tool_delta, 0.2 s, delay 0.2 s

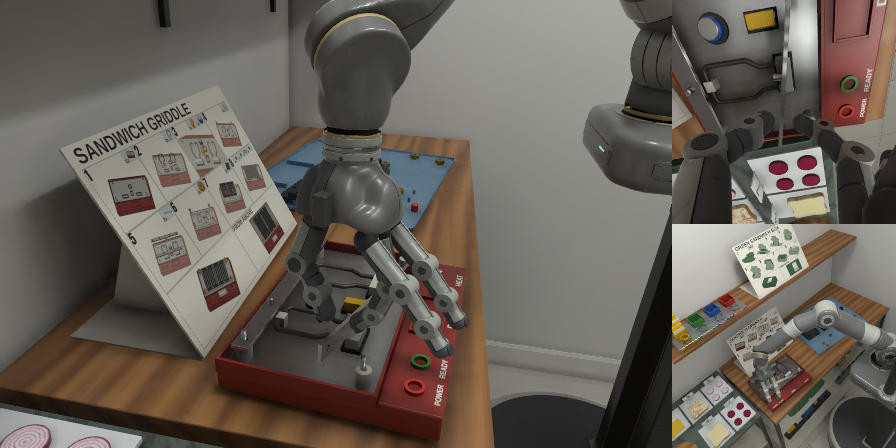R 18 337 497, -1 100 -8, 88 -2 -48, 19, tips 0 -23 176, 30 124 158, 0 20 178, -30 124 158. Base. Camera 1301, 1 42 91, 100 -3 0

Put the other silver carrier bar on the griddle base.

R555503487509498501501t500500500i500501499m500500500r500500500
